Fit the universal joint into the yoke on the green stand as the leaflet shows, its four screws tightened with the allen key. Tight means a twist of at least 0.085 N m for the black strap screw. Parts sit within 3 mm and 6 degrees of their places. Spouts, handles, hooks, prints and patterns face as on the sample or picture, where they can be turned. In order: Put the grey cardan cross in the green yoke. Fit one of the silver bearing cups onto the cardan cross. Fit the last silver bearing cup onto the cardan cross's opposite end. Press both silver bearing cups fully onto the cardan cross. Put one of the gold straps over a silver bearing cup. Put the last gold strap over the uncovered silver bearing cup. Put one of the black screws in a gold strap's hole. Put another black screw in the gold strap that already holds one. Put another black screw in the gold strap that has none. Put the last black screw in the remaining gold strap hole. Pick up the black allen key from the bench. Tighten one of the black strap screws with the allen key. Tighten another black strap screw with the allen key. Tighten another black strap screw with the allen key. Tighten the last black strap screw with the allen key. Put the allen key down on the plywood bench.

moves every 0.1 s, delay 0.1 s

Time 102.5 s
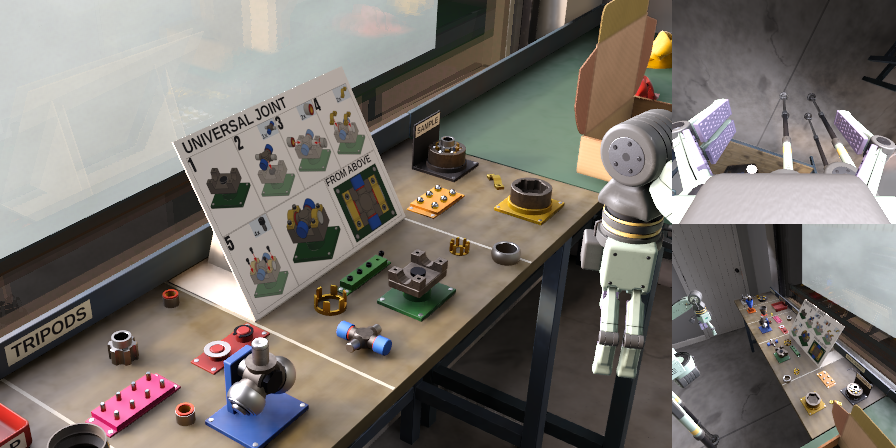C530 R582662466500600500520500598120e641642411

hold
B502501500
B508505500
B516509500
B524515500
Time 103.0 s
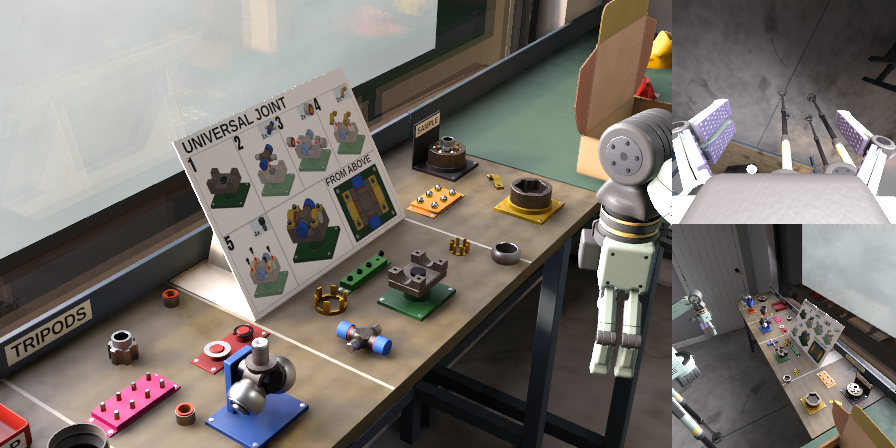C530 R580662465500600500520500598120e640642410

B532519500
B539523500
B546527500
B550530500
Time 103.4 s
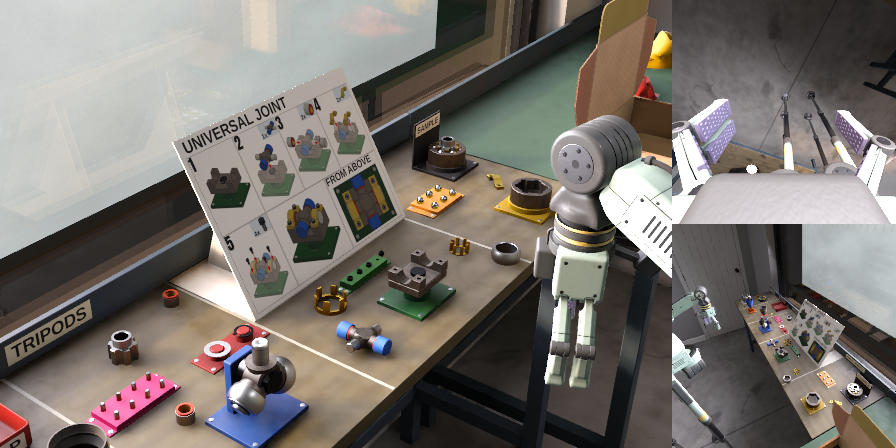C530 R565662460500600500520500598120e626642406

B555534500
B558535501
B562537501
B563537500
